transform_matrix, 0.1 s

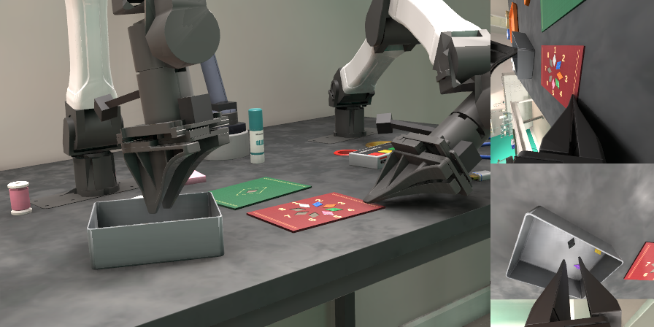R 344 -364 49, 13 3 -99, -19 98 1, 20. L 431 -91 11, -23 -79 -57, 17 55 -82, 0. Camera 947 -734 236, -75 62 -21, 65 76 -5
right matrix: -0.974 -0.188 0.129 0.344 -0.185 0.982 0.033 -0.364 -0.133 0.008 -0.991 0.049; gripper: 0.020
left matrix: -0.958 0.168 -0.233 0.431 0.287 0.546 -0.788 -0.091 -0.005 -0.821 -0.571 0.011; gripper: 0.000

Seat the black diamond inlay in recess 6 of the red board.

right matrix: -0.979 -0.177 0.106 0.341 -0.174 0.984 0.034 -0.367 -0.110 0.015 -0.994 0.032
left matrix: -0.958 0.169 -0.232 0.431 0.286 0.545 -0.788 -0.091 -0.006 -0.821 -0.571 0.011
